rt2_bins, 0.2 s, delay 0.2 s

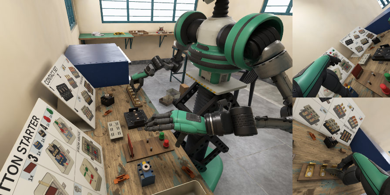R 373 -195 61, 9 -9 -99, 87 -48 12, 0, tips 15 40 123, 26 50 124, 4 53 124, -10 43 56, -22 42 51. L 424 304 157, 45 -31 -84, -69 48 -54, 96, tips 15 12 123, 21 -106 124, 4 -106 125, -13 -107 122, -28 -104 102. Base. Camera 607 627 504, -30 -81 -50, -94 33 2

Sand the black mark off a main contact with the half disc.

0 127 125 128 128 128 128 255 129 129 128 128 128 128 128 128 128 128 128 128 128 128 128 128 128 128 128 128 128 0 128 128 128 128 128 128 128 128 128 128 128 128 128 128 128 128 128 128
